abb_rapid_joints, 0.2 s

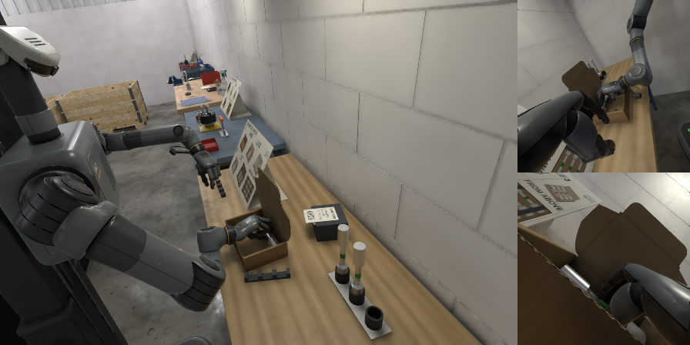R joints 39 24 -94 81 -41 -77 117, 540 19 851, 66 -5 -75, 75 5 65, 18, tips 17 29 124, 25 63 125, 6 63 125, -13 41 65. L joints -11 69 1 124 103 -61 -43, 420 263 983, -5 -21 -98, -44 88 -17, 17, tips 16 -24 123, 26 -70 125, 6 -44 75, -13 -40 66. Torso joints 749. Base. Camera 273 -745 1548, 30 83 -48, 91 -40 -13
T_ROB_R: MoveAbsJ [38.8,24.4,-94.2,80.6,-41.5,-76.9,117.1], vmax, fine, tool0;
T_ROB_R: g_MoveTo 17.6;
T_ROB_R: Set_thumb [17.0,29.2,123.7];
T_ROB_R: Set_index [25.0,63.3,124.8];
T_ROB_R: Set_middle [5.6,63.3,124.6];
T_ROB_R: Set_ring [-13.2,40.6,65.5];
T_ROB_L: MoveAbsJ [-11.5,68.7,0.6,123.7,103.1,-60.6,-43.0], vmax, fine, tool0;
T_ROB_L: g_MoveTo 16.5;
T_ROB_L: Set_thumb [16.4,-23.7,123.3];
T_ROB_L: Set_index [25.6,-69.5,125.3];
T_ROB_L: Set_middle [5.6,-43.9,74.6];
T_ROB_L: Set_ring [-13.1,-40.1,66.4];
Set_torso [748.8];
Set_base [0.0,0.0,0.0];

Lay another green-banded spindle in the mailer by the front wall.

T_ROB_R: MoveAbsJ [38.9,26.6,-93.4,86.9,-41.0,-79.5,113.8], vmax, fine, tool0;
T_ROB_R: g_MoveTo 17.4;
T_ROB_R: Set_thumb [17.0,29.3,123.8];
T_ROB_R: Set_index [24.7,62.8,124.1];
T_ROB_R: Set_middle [5.6,63.6,124.7];
T_ROB_R: Set_ring [-13.3,40.7,65.6];
T_ROB_L: MoveAbsJ [-11.6,68.7,0.7,123.8,103.1,-60.5,-43.0], vmax, fine, tool0;
T_ROB_L: g_MoveTo 16.3;
T_ROB_L: Set_thumb [16.5,-23.5,123.3];
T_ROB_L: Set_index [25.3,-69.6,125.3];
T_ROB_L: Set_middle [5.6,-44.0,74.7];
T_ROB_L: Set_ring [-13.3,-40.1,66.5];
